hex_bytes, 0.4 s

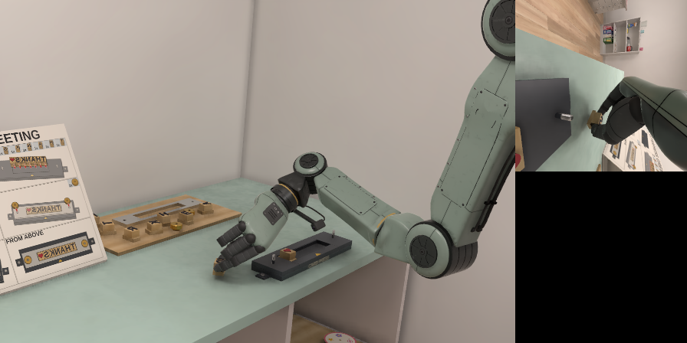R -24 549 1332, -71 69 12, -16 1 -99, 10, tips 19 34 148, 21 75 150, 8 52 85, -13 48 75. Base. Camera 585, 2 26 97, 100 -8 0

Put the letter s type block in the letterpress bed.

6A977D6B58F67E68E7FFF80180E7FD8008008008018027D28008077DC800800800
